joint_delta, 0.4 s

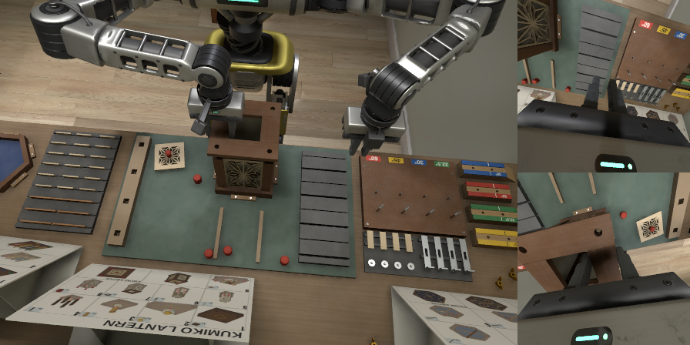R joints 105 21 -94 105 -76 88 84, 377 -28 1062, 0 0 -100, 0 -100 0, 43. L joints 120 61 -111 108 -75 91 -136, 412 287 1083, 0 0 -100, 1 100 0, 16. Torso joints 455. Base. Camera 822 78 1746, -45 -1 -89, -8 100 3

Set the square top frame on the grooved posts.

R491502494504489491502490 B500500500
